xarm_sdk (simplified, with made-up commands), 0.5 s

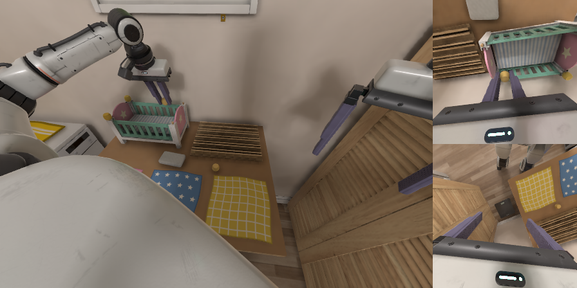R 431 -61 253, 0 0 -100, 0 100 0, 128. L 426 547 181, 29 17 -94, -53 85 -1, 26. Base. Head 38 45. Camera 134 50 476, 55 43 -71, 62 -79 0
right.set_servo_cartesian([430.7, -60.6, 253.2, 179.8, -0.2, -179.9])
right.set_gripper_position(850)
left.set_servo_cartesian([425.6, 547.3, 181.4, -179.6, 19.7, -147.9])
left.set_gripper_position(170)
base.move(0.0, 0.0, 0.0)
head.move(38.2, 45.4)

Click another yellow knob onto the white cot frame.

right.set_servo_cartesian([430.8, -60.7, 253.1, 179.7, -0.2, -179.9])
left.set_servo_cartesian([490.7, 545.7, 178.0, -179.6, 20.0, -148.0])
left.set_gripper_position(0)
